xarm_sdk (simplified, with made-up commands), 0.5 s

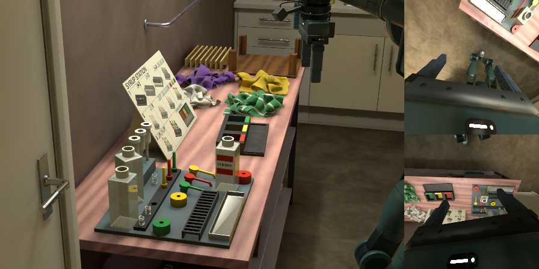R 409 -80 462, 0 0 -100, 0 100 0, 110. L 436 202 438, 0 0 -100, 0 -100 0, 110. Base. Camera 742 1643 884, -4 -92 -39, -100 4 0
right.set_servo_cartesian([408.9, -80.2, 462.0, 180.0, 0.0, 180.0])
right.set_gripper_position(850)
left.set_servo_cartesian([435.7, 201.8, 438.3, 180.0, 0.0, 0.0])
left.set_gripper_position(850)
base.move(0.0, 0.0, 0.0)

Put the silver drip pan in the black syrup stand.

right.set_servo_cartesian([409.1, -80.0, 462.0, 180.0, 0.0, 180.0])
left.set_servo_cartesian([435.9, 201.9, 438.3, 180.0, 0.0, 0.0])
base.move(89.3, 88.6, 6.3)
